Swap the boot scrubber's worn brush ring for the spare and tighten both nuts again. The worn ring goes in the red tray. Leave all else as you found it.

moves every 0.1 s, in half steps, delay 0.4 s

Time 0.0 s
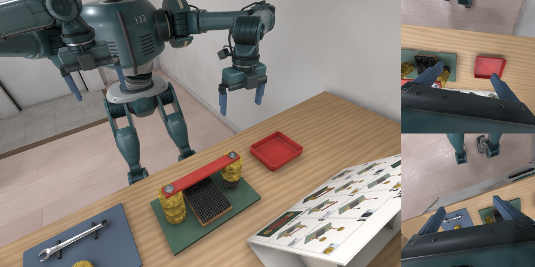C542 R424571383500600500592500540110e351527365 L522590383500600499592501539110e548546454

hold
B503503502
B512509506
B523518511
B532525516
B537530518
B539531519
B537529518
B530524515
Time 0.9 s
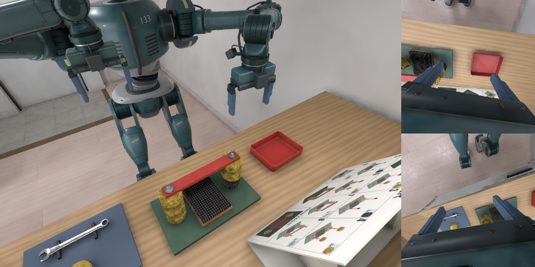C542 R435571379501600500591499542110e363527359 L534590381500600499591500542110e558546453

B519515510
B508506504
hold
hold
hold
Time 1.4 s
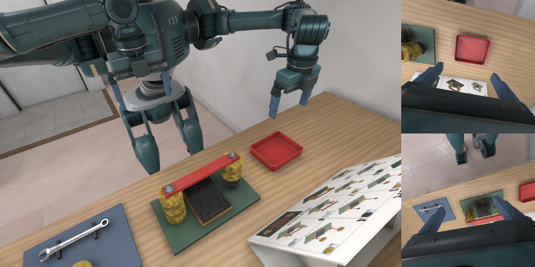C542 R461571370500600501588500547110e389527346 L559590378499600499588501547110e578546451

hold
hold
hold
R501502494500520500460 L482500487500500500460
R504506487500544500460 L461500471500498500460
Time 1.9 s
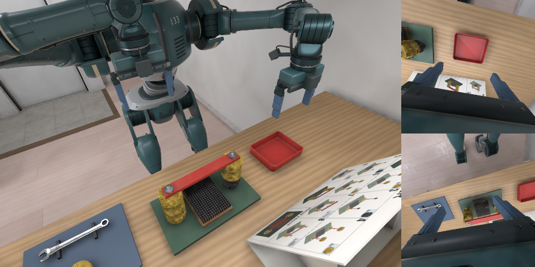C542 R460571370500600500588500548110e389527346 L558590378500600499588501547110e578546451

R505510476500570500460 L436502454500498500460
R505512471500584500460 L422502446500498500460
R508510470500592500460e496488504 L415500442500498500460
R508512470500594500460e496488504 L412500438500496500460
R508512470498596499466e496488504 L412500438500496500466
R506512470498596499500 L412502438
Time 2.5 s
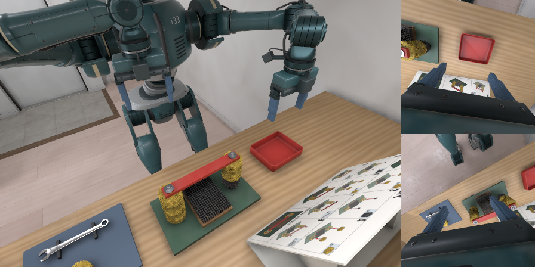C542 R461573366500600500599500512087e389526346 L549590371500600499588501548088e574545440

R507512468498596499500 L413500441500498500500
R506512470500594500500 L419502444500496500500
R508510470501594498500e503492504 L436500454
R508512470501594498500e504488504 L455500469
R508512470498596499500 L479500485
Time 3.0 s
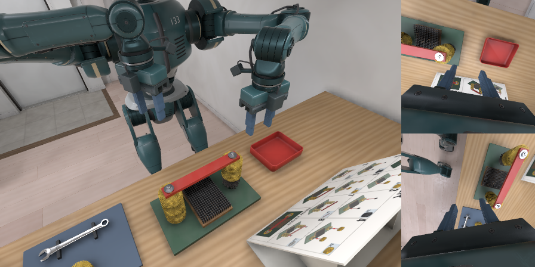C542 R463576358500600500574500433042e389524347 L526590355500600500587500550043e560544419

R508512470498594499500 L494500495
R508512470500596500500
R509510469500596500500 L500500500
R506512470500596500500e510490503
R506512470498594499500e509488504
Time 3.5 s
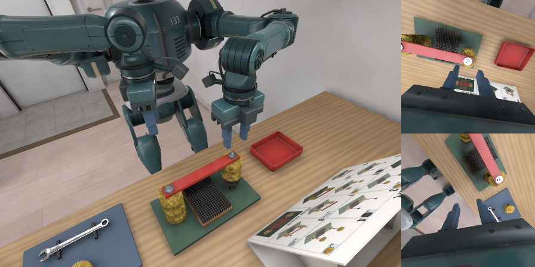C542 R465579351500600500497500400039e390522347 L513590347500600500586500552040e551544411

R508512470498594499500e510490503
R508512470500596500500e511494501
R509510469501596498500e511494501
R507510468500596500500e513494502
R508510470498596499500e514492503
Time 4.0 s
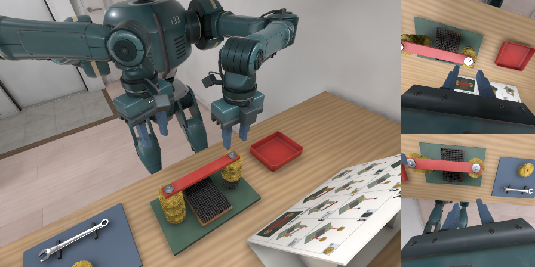C542 R467582343500600500422500437039e393520348 L513590347500600500586500552040e552544411

R508512470498596499500e517492502
R506512470500594500500
R506512470501594498500
R508512470501594498500
R508512470498596499500
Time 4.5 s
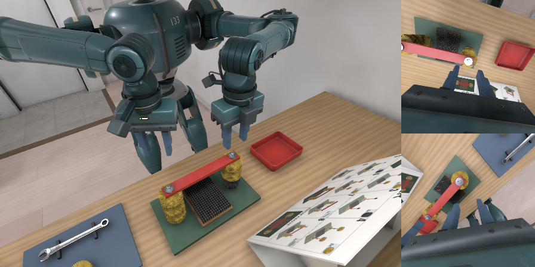C542 R469585335500600500402500520039e396518348 L513590347500600500586500552040e552544411

R508512470498594499500
R507510472500590500500
R504508478500572500500e521492504
R504506484500550500500
R502502492498526499500
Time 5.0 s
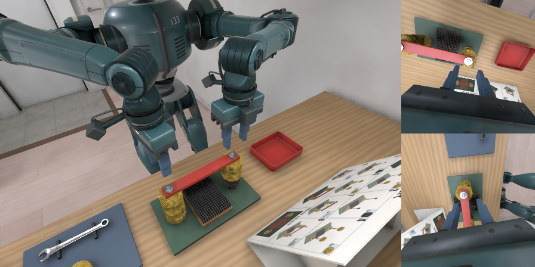C542 R471589327500600500452500588039e401518348 L513590347500600500586500552040e552544411

hold
hold
R500500500
hold
hold
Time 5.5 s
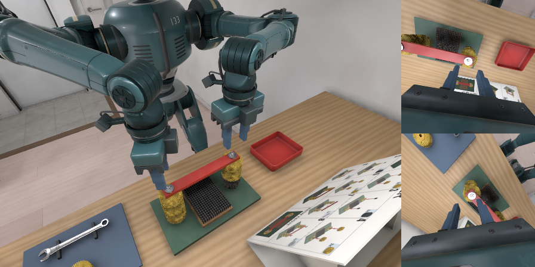C542 R472590322500600500498500600039e404517348 L513590347500600500586500552040e552544411

R501524507502500501482 L498522504500500500482
R503548513 L495542506
R504554515500500500500 L497550505
R504546511 L498542504
R501536507 L498532504
R499530502 L499526502
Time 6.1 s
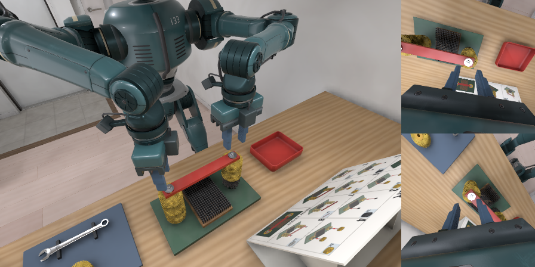C542 R473595324499600500498500600029e404518348 L512594348500600500586500552026e552546412

R500516500 L500516500
hold
hold
hold
R500500500500494500478 L500500500500494500478
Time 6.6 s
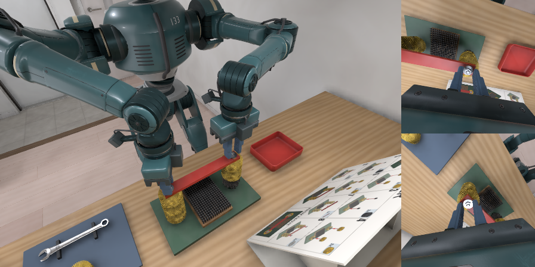C542 R473604325500600500498500600021e406521346 L512603348500600500586500552022e553550412

R500500500500482500500 L500500500500484500500
R500500500500456500500 L500498500500460500500
R500500500500430500500 L500498500501436498500
R500500500501408503500 L500498500501414498500
R500500500501394503500 L500498500500400500500
R500500500500388500500 L500498500498394499500
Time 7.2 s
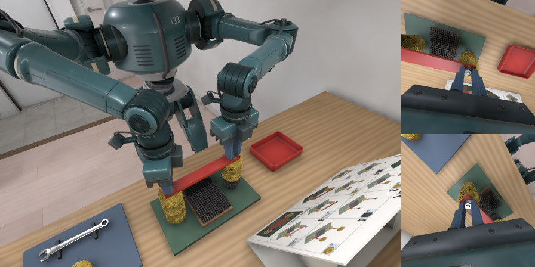C542 R473604325500600500492500600013e405522346 L512603348500600500583500556013e553550412

R500500500500388500500e493512496 L500498500498392499500e501492498
R500500500500386500500 L500498500501392498500
R500500500499386502500 L500498500500394500500
R500500500500386500500 L500498500500394500500
R500500500500386500500 L500498500498394499500
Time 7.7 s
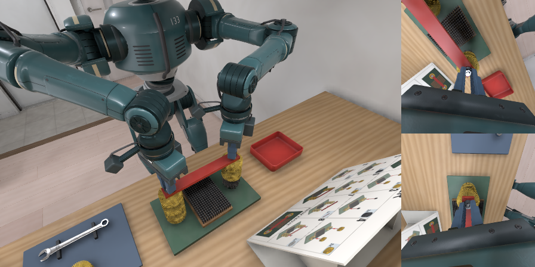C542 R473604325500600500422500562012e403526344 L512603348500600500521500598012e553550412

R500500500500386500500e497510496 L500498500499392497500
R500502500499386502500 L500498500501392498500
R500502500499386502500 L500500500500392500500
R500502500500386500500 L499500502500394500500
R500502500502386501500 L499500502500394500500
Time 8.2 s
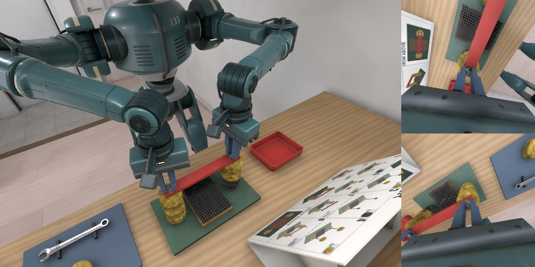C542 R473604325500600500410500455012e402530343 L512603348500600500424500565012e553549412

R502502501502386501500e501508498 L499500502500394500500
R501502503500384500500 L499500502500392500500
R501502503500386500500 L499500502501394498500
R501502503500386500500 L499500502501392498500
R501502503502386501500 L499500502500394500500
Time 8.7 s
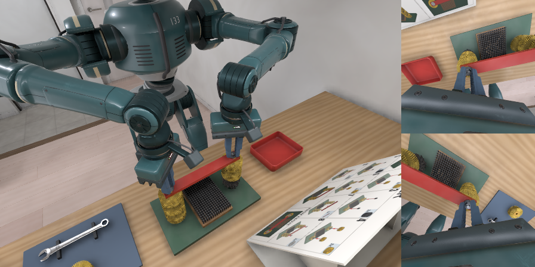C542 R473604325500600500492500400012e401534342 L512603348500600500403500474012e553549412

R501502503501384503500e503504499 L499500502500392500500
R501502503499386502500 L500500500500392500500
R501502503500388500500 L498500499500394500500
R501502503502388501500 L498500499500394500500
R501502503502396501500 L498500499500402500500e498490499
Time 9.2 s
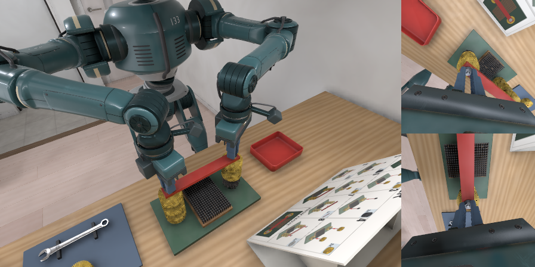C542 R473603325500600500582500443012e400536342 L512602348500600500467500406012e553549412

R501502503502412501500 L498500499500418500500
R501502503502448501500 L498500499500452500500
R501502503502480501500
hold
hold
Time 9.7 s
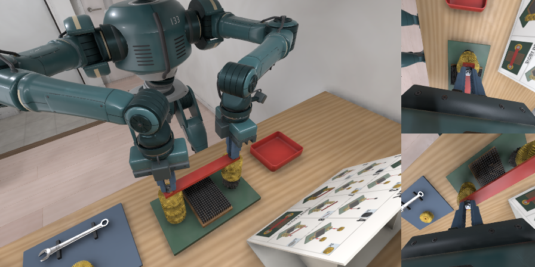C542 R473603325500600500594500535012e400538341 L512602348500600500555500416012e553547412

R501502503500508500510 L498500499500508500510
R501502503500518500507 L498500499500518500507
R500500500500544500500 L500500500500544500500
R500500500500570500500e504488502 L502500501500570500500
R500500500501594498500 L502500501500594500500
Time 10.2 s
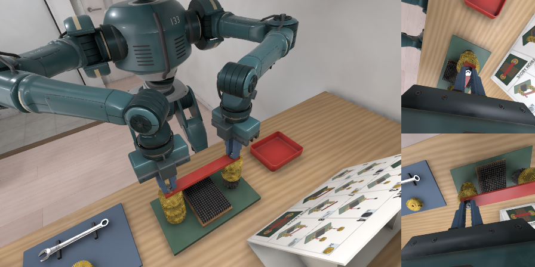C542 R473603325500600500587500549012e400539341 L512602348500600500566500425012e553547412

R500500500501608498500 L500500500500608500500
R498500499500614500500 L500500500500614500500
R500500500500614500500 L500500500501614503500
R500500500498614499500e501486503 L500500500501612503500
R500500500499614497500 L500500500500614500500
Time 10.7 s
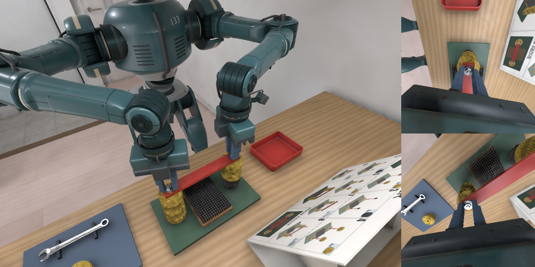C542 R473604325500600500600500504019e400537342 L512602348500600500524500403019e553547412

R500500500501614498500 L500500500500614500500
R500500500501614498500 L500500500500616500500
R500500500500616500500e507484504 L500500500500616500500
R500500500500616500500 L500500500500616500500
R500498500500616500500 L500500500501616503500
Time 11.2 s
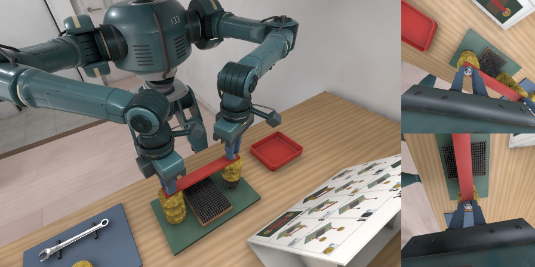C542 R473604325500600500546500411019e400535342 L512602348500600500422500437019e553548412

R501498498498614499500 L500500500501614503500
R501500498498614499500 L500500500500614500500
R500500500501616498500e504484504 L500500500500616500500
R500500500501616498500 L500500500500616500500
R500500500500616500500 L500500500500616500500
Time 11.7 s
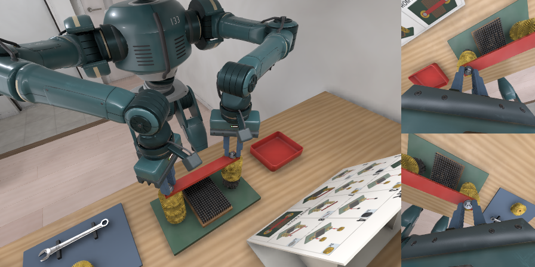C542 R473604326500600501455500410019e401532343 L512602348500600500403500526019e553549412

R500500500500614500500 L500500500500614500500
R500498500498614499500 L500500500502612501500
R500500500498614499500 L500500500502614501500
R500500500501614498500e508480506 L500500500501614503500
R498500499501614498500 L500500500499616502500
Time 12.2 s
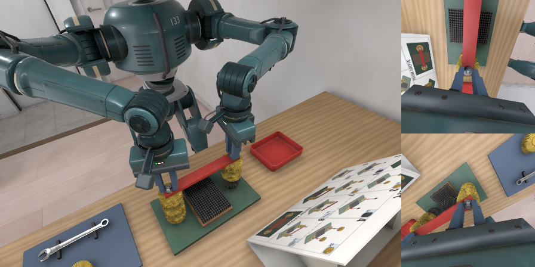C542 R473604325500600500400500493019e403529344 L512602348500600500473500596019e553549412

R500498500501612498500 L501500498500614500500
R500500500500604500500 L500500500500602500500
R501500498500586500481 L500500500500584500481
R500500500500546500500 L500500500500546500500
R500500500500502500500 L500500500500502500500
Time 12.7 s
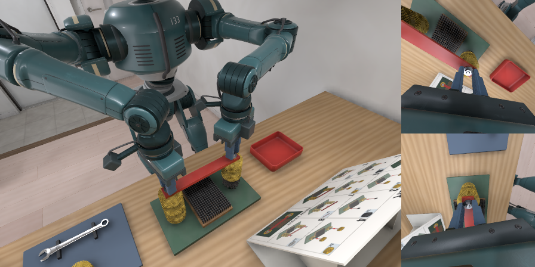C542 R473604325500600500443500582019e404524345 L512602348500600500569500573019e553549412

R500500500500460500500 L500500500500460500500
R500500500500430500500 L500500500500430500500
R500500500500406500500 L500500500500406500500
R500500500499392502500 L500500500500392500500
R500500500499388502500e496512496 L500500500500388500500
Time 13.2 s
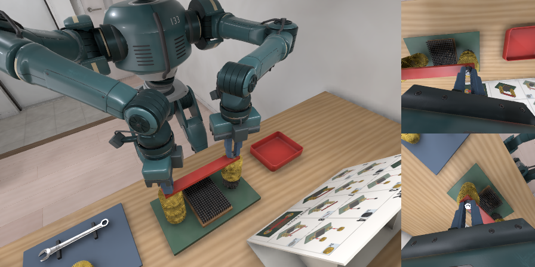C542 R473604325500600500493500600012e405522346 L512602348500600500596500528012e553550412

R500500500500386500500 L500500500500388500500
R500500500502384501500 L500500500500384500500
R500500500499384502500 L500500500501384498500
R500500500499386502500 L500500500501384498500
R500500500500384500500e497512496 L500500500498384499500
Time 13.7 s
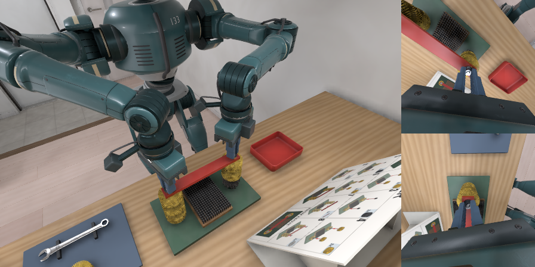C542 R473604325500600500417500556012e403526344 L512602348500600500538500592012e553550412

R500500500502384501500 L500500500498384499500e500490500
R500500500500384500500 L500500500500386500500
R500500500500384500500 L500500500501386498500
R500500500500386500500 L500500500500384500500
R502500501499386502500e501506498 L500500500500384500500
